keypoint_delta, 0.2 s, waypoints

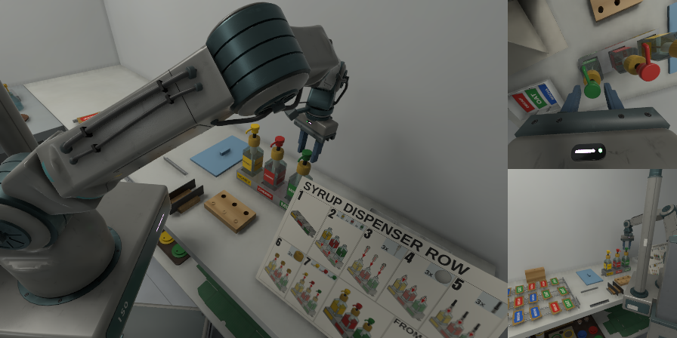R 181 422 584, -1 100 0, -55 0 84, 44. Base. Camera 648, 4 64 76, 100 -6 0

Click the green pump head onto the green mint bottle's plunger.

R500486500 B500500500
